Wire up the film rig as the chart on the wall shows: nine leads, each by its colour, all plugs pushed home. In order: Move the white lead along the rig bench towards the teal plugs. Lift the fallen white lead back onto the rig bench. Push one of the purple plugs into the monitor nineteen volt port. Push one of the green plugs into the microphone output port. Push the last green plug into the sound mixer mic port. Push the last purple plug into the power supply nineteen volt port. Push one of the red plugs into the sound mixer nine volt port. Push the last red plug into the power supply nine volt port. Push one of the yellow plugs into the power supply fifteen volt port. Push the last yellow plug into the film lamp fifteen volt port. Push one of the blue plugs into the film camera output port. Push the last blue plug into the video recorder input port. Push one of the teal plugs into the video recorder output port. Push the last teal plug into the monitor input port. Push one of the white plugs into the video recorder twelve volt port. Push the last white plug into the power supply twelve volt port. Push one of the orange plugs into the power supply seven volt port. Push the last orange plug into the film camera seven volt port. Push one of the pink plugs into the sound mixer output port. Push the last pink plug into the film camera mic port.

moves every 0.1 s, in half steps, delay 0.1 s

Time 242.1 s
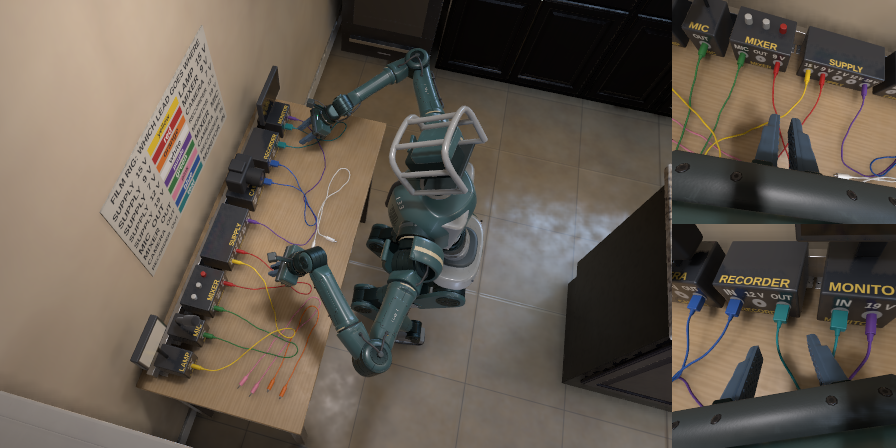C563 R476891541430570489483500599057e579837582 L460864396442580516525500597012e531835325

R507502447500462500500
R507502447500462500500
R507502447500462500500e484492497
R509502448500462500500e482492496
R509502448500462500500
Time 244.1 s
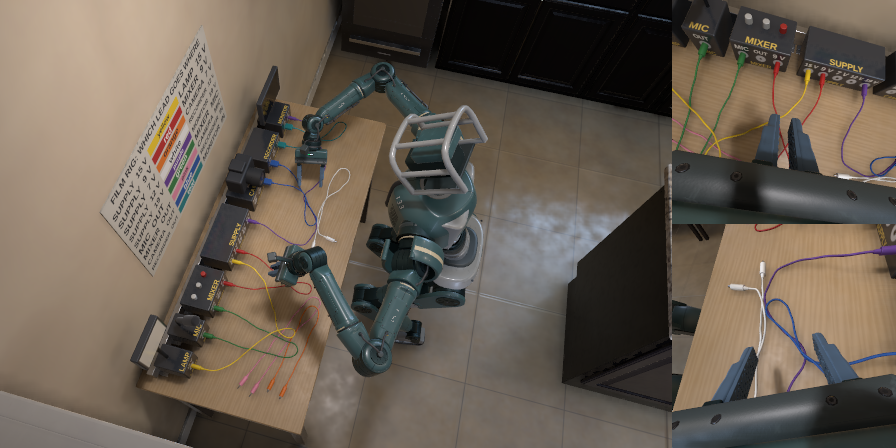C563 R486893489496570429400500505065e549842571 L460864396442580515525500597012e532834325

R510504455500462500500
R512502456500464500500
R512502456502464501500
R512502458502462501500
R512502458500462500500
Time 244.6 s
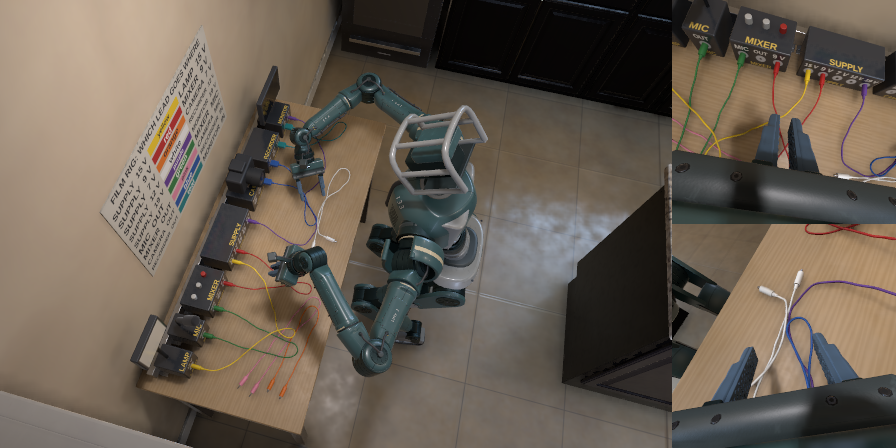C563 R490893476523571433405500468065e537845561 L460864396442580515525500597012e531834325

R512502458500464500500e455502450
R512502458500464500500e457500444
R509502459500462500500e460500441
R509502459500462500500
R511502459500464500500
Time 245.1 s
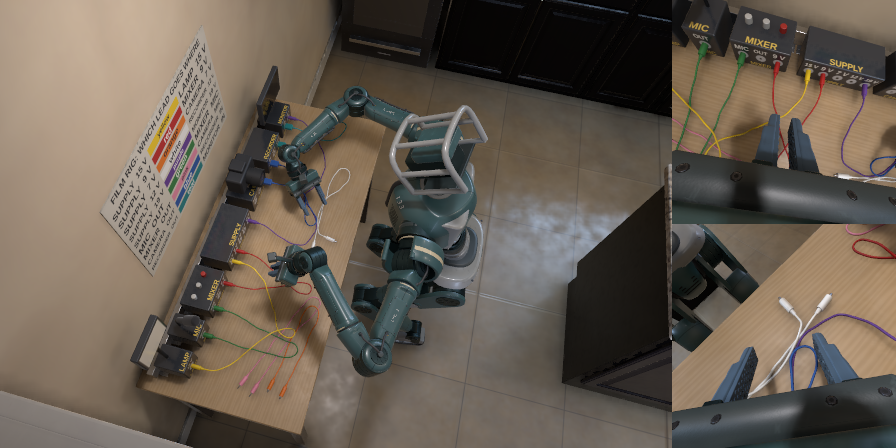C563 R493894465544570445422500437065e525846547 L460864396442580515525500597012e531834325

R511502459500464500500
R511502459500462500500
R509502459502462501500
R508502463502466501500
R506502468500470500500
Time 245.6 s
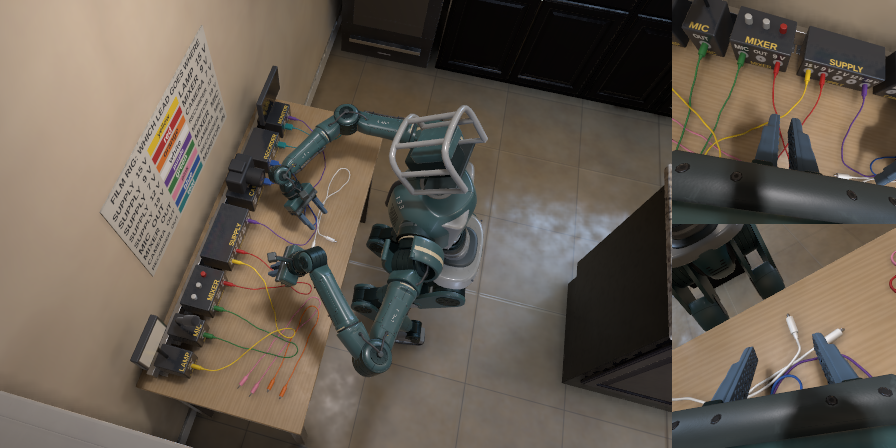C563 R495894456559570461445500416065e517847528 L460864396442580515525500597012e531834325

R505502478500480500500
R501500490500490500500
R501500498
hold
hold
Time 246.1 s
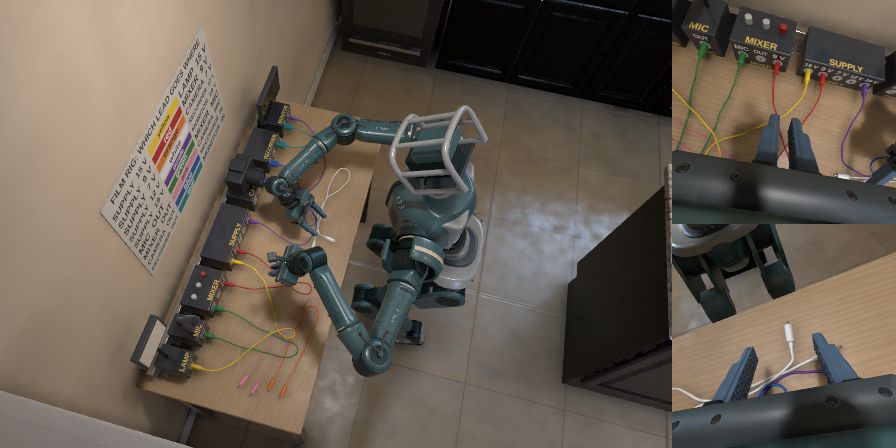C563 R496894451565570471459500409065e515847518 L460864396442580515525500597012e531834325

R511516493500502500462
R523532487
R533546483
R535550482
R531548483e501516503
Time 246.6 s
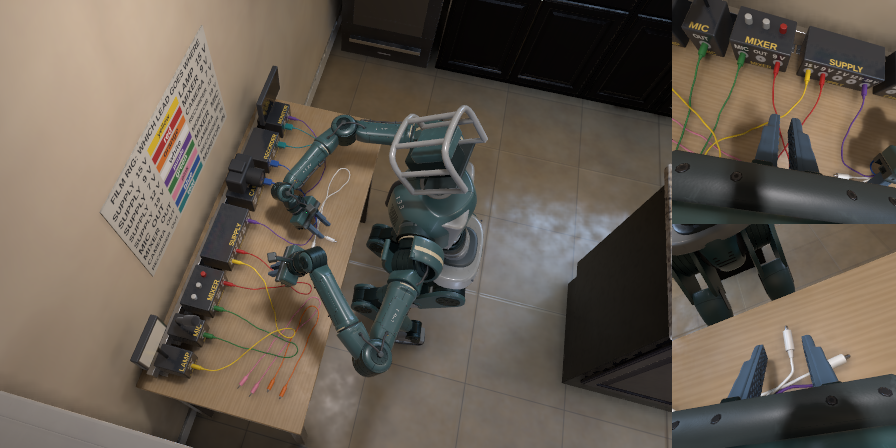C563 R501900448565571471459500409041e515851520 L460864396442580516525500597012e532834325

R521544488e501516498
R513534492
R508526496
R503514499
hold
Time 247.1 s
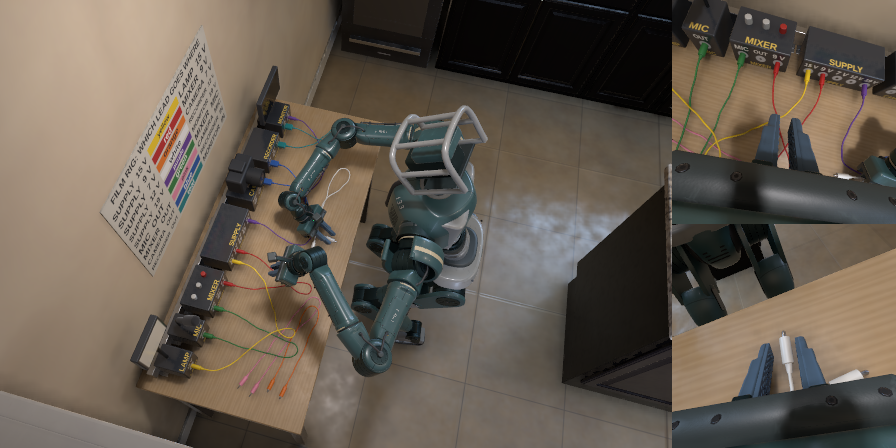C563 R506910446565570470458500409027e516855520 L460863396442580516525500597012e531834325

hold
R503506499500502500473
R503500499
hold
R501494498
R500472500
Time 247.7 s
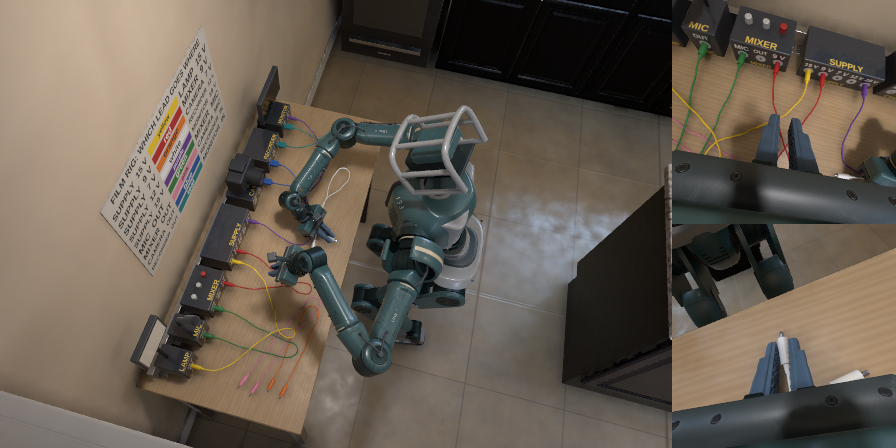C563 R506910445565570470458500409012e516855520 L460864396442580516525499597012e531835325

R499442504499502502500
R494422511499514502500
R489416520500526500500
R487430527501534498500
R487450527501538498500e524466567
